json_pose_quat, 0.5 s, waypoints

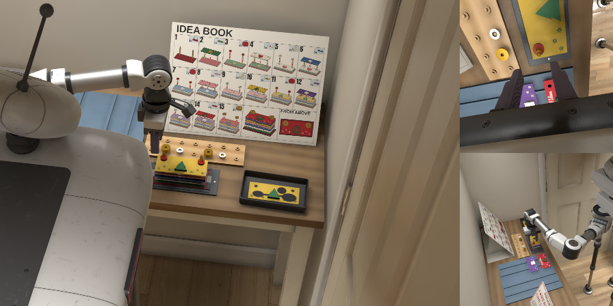R 667 -151 100, 0 0 -100, -100 0 0, 41. Base. Camera -738 -356 1434, 72 1 -69, 8 -99 7
{"arm": {"position": [0.667, -0.151, 0.100], "rotation": [0.001, 0.707, -0.707, -0.001], "gripper": 0.041}, "base": [0.000, 0.000, 0.000]}

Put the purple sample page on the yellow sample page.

{"arm": {"position": [0.719, -0.027, 0.060], "rotation": [0.001, 0.706, -0.708, -0.001], "gripper": 0.074}}
